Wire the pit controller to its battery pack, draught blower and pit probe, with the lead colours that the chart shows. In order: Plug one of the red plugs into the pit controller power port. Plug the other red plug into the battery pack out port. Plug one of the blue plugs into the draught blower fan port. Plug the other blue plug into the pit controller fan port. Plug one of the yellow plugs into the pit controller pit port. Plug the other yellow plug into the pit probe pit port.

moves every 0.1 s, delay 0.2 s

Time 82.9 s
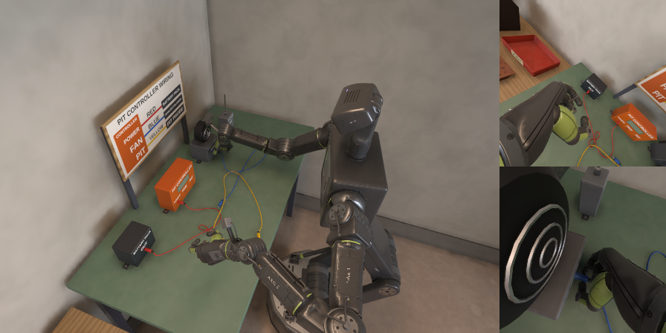C545 R461784557454588487538533586007t515531606i518561609m506545562r490543556l478542551e548750528 L466724391468549581584474548012t517472606i517434608m506456574r490460566l478461559e556697311

R504500499502500505500m500500506r500497504l501498504
R504500499502500505500i499500499m500501504r500498504l501498503
R504499499501500504500m500501503
R504499499501500504500l500500502
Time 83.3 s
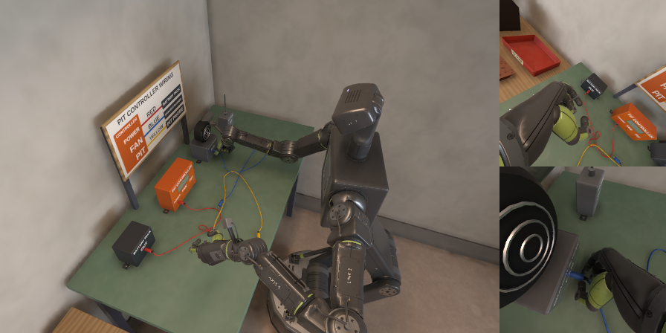C545 R463784556447584489536534587006t517531606i518562609m506543571r490541561l478540555e552754528 L466724391468549581584474548012t517472606i517434608m506456574r490460566l478461559e557697311

R504499499501499503500r500500502
hold
R501499500500500501500l500501501
Rr500501501
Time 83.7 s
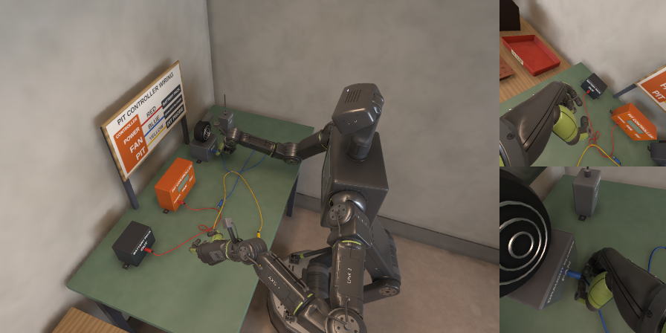C545 R464784556443582491534534588007t517531606i518562608m506544574r490540564l479538558e556757527 L466724391468549581584474548012t517472606i517434608m506456574r490460566l478461559e557697311

hold
hold
R508489498t500496500i499504500
R515478495
